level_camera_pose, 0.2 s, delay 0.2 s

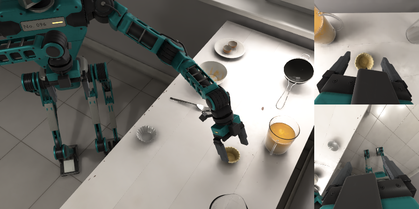R -294 792 715, 0 100 0, -98 0 -19, 94. L 255 991 623, 34 85 -40, -75 0 -66, 94. Camera 1061, -1 76 64, 100 2 0
R426698429500600500402500481094 L564748406534585460425500434094

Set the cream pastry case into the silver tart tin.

L563749406534585460425500434094
